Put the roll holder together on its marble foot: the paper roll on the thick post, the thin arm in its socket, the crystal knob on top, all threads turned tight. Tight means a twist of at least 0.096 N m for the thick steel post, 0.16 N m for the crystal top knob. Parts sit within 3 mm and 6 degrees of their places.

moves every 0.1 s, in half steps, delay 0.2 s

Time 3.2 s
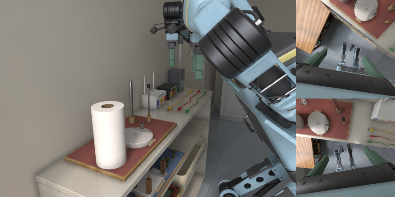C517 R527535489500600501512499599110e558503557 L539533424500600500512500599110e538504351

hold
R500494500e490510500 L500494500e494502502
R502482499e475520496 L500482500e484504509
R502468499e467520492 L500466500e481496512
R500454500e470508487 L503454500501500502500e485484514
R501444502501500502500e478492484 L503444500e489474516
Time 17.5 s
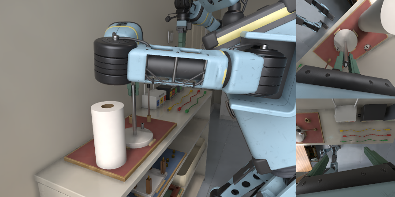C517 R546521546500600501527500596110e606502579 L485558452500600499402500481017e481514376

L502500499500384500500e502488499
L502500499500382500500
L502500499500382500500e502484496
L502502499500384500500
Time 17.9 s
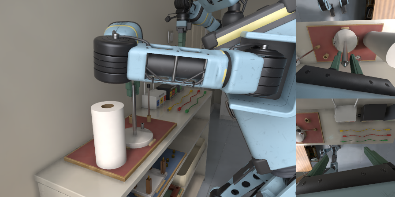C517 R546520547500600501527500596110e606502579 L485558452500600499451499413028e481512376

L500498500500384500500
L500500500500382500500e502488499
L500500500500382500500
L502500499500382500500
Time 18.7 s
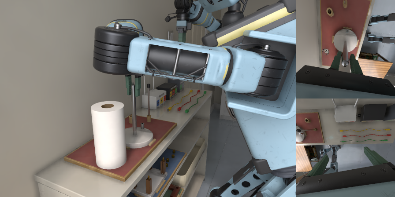C517 R546521546500600501527500596110e606502578 L485558452500600500594500467028e482507375

L500500500500382500500
L500500500500382500500
L500500500500384500500e503486500
L498500501500386500500
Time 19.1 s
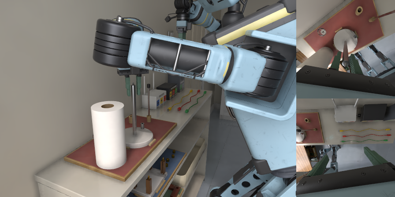C517 R546521547500600501527500596110e606502578 L485558452500600499586501552028e483504375

L500498503500382500500e506478501
L501502502500384500500
L498498501500384500500
L500502500502384499500e506482501
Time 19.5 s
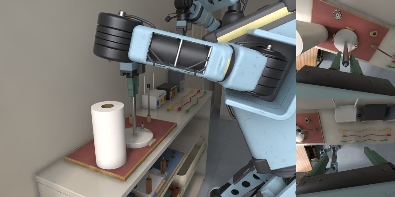C517 R546521547500600501527500596110e606502578 L485558452500600499516501599028e484500376

L500500500500392500500
L500500500500430500500
hold
L499500498
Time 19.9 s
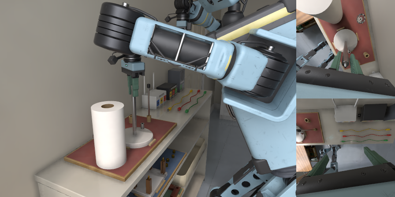C517 R546521546500600501527500596110e606502579 L485558452500600499440501580028e485497376

hold
L500500500500508500473
L500500500500548500500
L502500499500594500500e496514501
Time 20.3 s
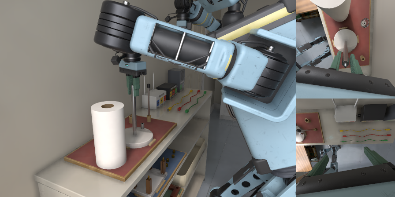C517 R546521546500600501527500596110e606502579 L485558452500600500437500578028e485497375

L502500499500614500500
L502500499500616500500e496516501
L502500499500618500500
L502500499500618500500e496516498
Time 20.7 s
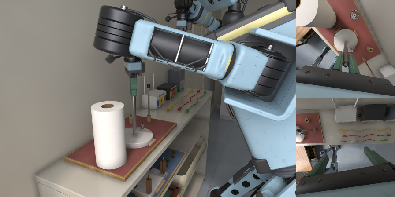C517 R546521547500600501527500596110e606502579 L485558452500600500500500600017e484500375

L502500499500618500500
L502500499500620500500e497512500
L500500497500618500500
L502500496500616500500
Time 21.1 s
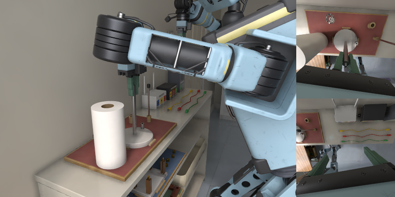C517 R546521547500600500527500596110e606502578 L485558452500600499577500564017e483504375

L500502497500616500500e497514500
L500502497500618500500
L500502497500618500500
L499502496500618500500e498514497
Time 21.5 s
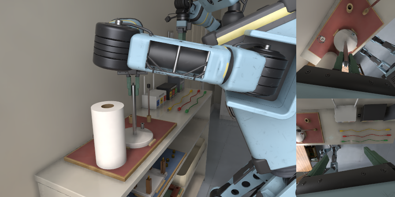C517 R546521547500600500527500596110e606502579 L485558452500600499598500481017e482507375

L498502497500618500500
L499502498500618500500e499508498
L499502498500616500500
L499502498500618500500
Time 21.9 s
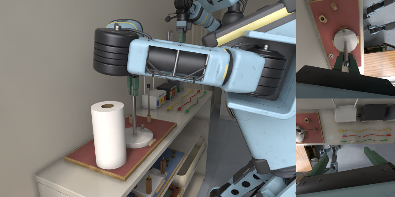C517 R546521547500600500527500596110e606502578 L485558452500600500547500412017e482510375

L499502498500618500500e498512501
L497502500500616500500
L497502500500618500500e499510498
L497500500500618500500
